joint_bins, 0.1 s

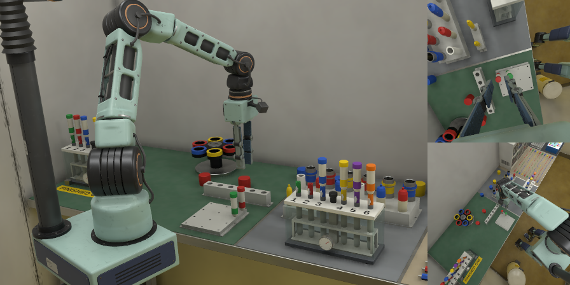R joints -47 33 -48 100 27 60 63, 506 92 1043, -1 -1 -100, -96 -28 1, 32. Torso joints 407. Base. Camera -589 -1055 1640, 62 72 -32, 74 -67 -7

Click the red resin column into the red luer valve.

129 133 132 130 132 121 128 60 128 128 128 128
